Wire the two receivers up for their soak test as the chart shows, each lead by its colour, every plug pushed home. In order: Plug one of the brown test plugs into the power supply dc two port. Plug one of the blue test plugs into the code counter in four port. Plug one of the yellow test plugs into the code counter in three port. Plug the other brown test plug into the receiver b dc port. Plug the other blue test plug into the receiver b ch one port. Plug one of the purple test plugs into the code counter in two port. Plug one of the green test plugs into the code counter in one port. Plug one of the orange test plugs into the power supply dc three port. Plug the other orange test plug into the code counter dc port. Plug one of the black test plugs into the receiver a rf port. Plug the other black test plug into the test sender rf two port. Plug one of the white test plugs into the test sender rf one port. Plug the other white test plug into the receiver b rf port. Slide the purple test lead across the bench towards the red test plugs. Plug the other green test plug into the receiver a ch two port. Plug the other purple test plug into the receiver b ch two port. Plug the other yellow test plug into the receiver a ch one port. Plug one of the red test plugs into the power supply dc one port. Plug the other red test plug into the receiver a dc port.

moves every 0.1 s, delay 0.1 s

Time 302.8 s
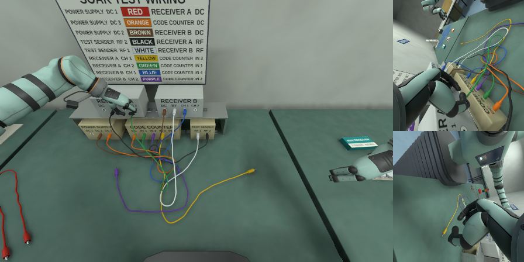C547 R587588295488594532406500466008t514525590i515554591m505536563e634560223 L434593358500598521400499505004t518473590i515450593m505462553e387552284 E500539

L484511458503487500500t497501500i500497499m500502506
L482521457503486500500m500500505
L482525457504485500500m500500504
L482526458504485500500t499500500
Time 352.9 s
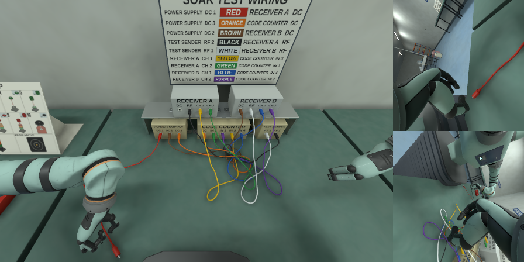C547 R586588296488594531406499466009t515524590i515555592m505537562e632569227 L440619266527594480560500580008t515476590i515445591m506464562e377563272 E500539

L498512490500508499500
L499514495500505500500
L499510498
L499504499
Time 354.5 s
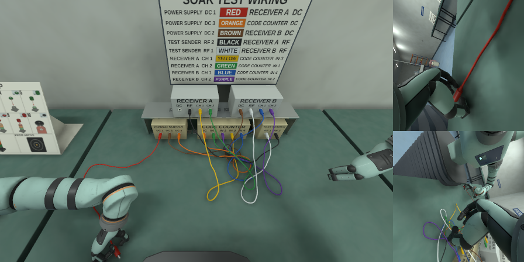C547 R586588296488594531406499466009t515524590i515555592m505537562e632569227 L440638260524594475571501571014t514479590i514442591m506464562e382574273 E500539

Li500500501
Lt501500501
hold
Li500499502
Lt501498501i500502502
L501499498t501495500i500504501
L502497497
Li501505500
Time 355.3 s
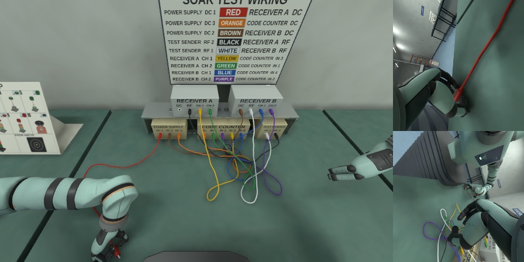C547 R586588296488594531406499466009t515524590i515555592m505537562e632569227 L441638260524594476571500571010t514477591i514445592m506464562e382574273 E500539

Lt500498500i501505500
Li501505500
Lt500498500i500505500
Lt500498500i500505500
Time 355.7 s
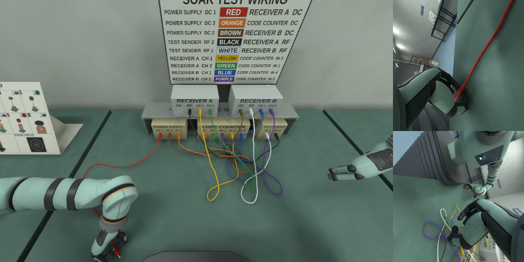C547 R586588296488594531406499466009t515524590i515555592m505537562e632569227 L441638260524594476571500571005t515474590i515449592m506464562e382574273 E500539

Lt500501500i500501500
L499496500t500499499i500502498
L500494499t500496497i501505496m500500497
L500491499t501493497i501506496
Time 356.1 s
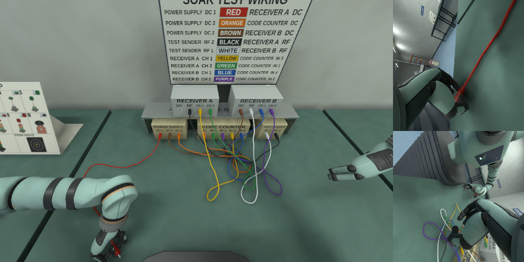C547 R586588296488594531406499466009t515524590i515555592m505537562e632569227 L441637260524594476571500571004t514474591i515452592m506464562e382574273 E500539

L499490499t501494497
L499493499t501493498i501506498m500500497
hold
Lm500500497
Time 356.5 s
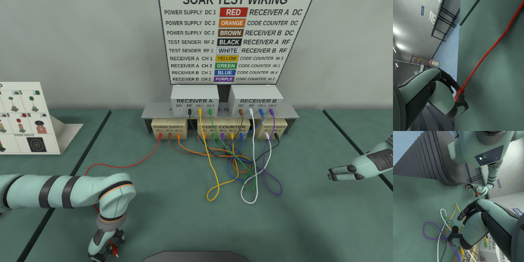C547 R586588296488594531406499466009t515524590i515555592m505537562e632569227 L441634260524594476571500571003t515473590i515452591m506463558e381572273 E500539

Li501507497m500500497
L500497499t501491496i502509495
L500490499500498500500t501485492i503514491m500499498e497499497
L500482501501495500500t502480487i504518486
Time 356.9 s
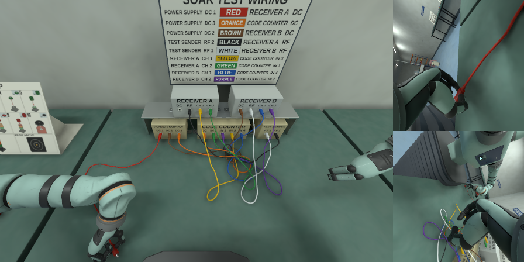C547 R586588296488594531406499466009t515524590i515555592m505537562e632569227 L441634260524594476571500571002t515473590i515452592m506463555e381572273 E500539

L502479505501491500500i504519486m500499499
L504480510500487500500t503479487
L507483516500484501500t503480488i504519486m500500499
L510485520501482501500
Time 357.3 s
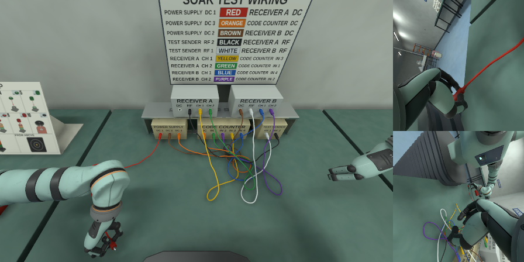C547 R586588296488594531406499466009t515524590i515555592m505537562e632569227 L442626263527594480560500580001t514472590i516453592m506462554e379569271 E500539

L511487521501481501500
L510489522500482501500
L510489523500482501500
L511489523501482501500
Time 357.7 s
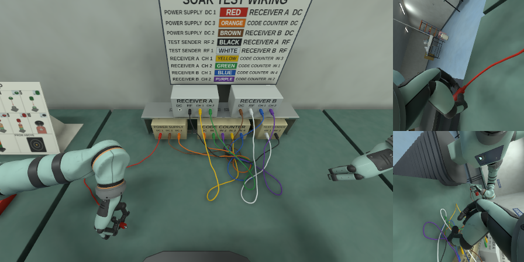C547 R586588296488594531406499466009t515524590i515555592m505537562e632569227 L447620273529595488536500593001t514471590i516453592m506462553e379570272 E500539

L511490522501482501500
L511490522500482501500
L511490523500481501500
L512490523501481501500
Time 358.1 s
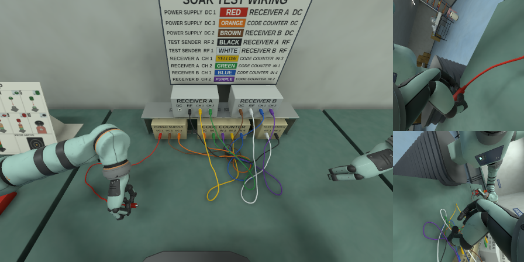C547 R586588296488594531406499466009t515524590i515555592m505537562e632569227 L453615285529596498505501600001t514471590i516453592m506462553e381572274 E500539

L511490523501482501500
L511490522500482501500
L511490522500482501500e509510506
L512489523500482501500
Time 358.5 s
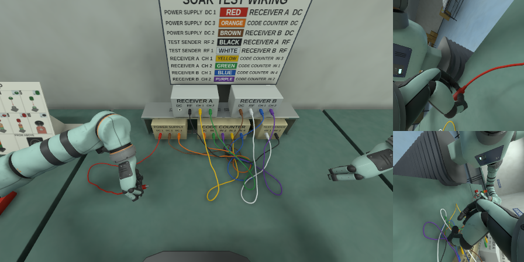C547 R586588296488594531406499466009t515524590i515555592m505537562e632569227 L458611296526596506476501597001t514471590i516453592m506462553e385575276 E500539

L512489523500482501500
L511490523501482501500
L511490522500482501500
L511490522500482501500
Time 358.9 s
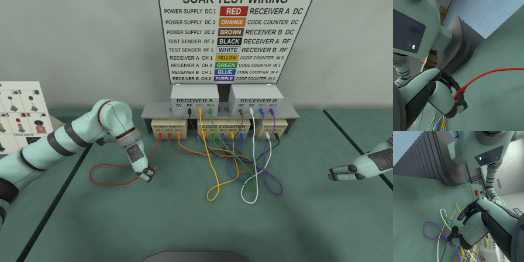C547 R586588295488594531406499466009t515524590i515555592m505537562e632569227 L463607307521597512450500587001t514471590i516453592m506462553e389578279 E500539

L511489523500482500500
L512489523500482500500
L512490523500481501500
L511490523500481501500
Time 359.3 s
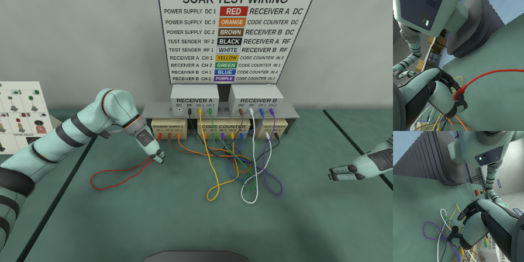C547 R586588295488594531406499466009t515524590i515555592m505537562e632569227 L469603318516597516428501569001t514471590i516453592m506462553e394579283 E500539

L511489523500482500500
L511490523499482500500
L511490523499482501500
L511490523500482501500e516501509
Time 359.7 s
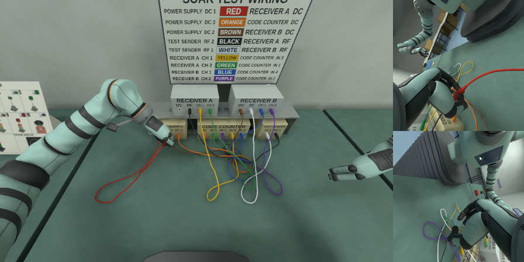C547 R586588295488594531406499466009t515524590i515555592m505537562e632569227 L474599329510598517411501546001t514471590i516453592m506462553e400579287 E500539

L511490524500482500500
L511492524500482500500
L509495524500482500500
L507497524500483500500
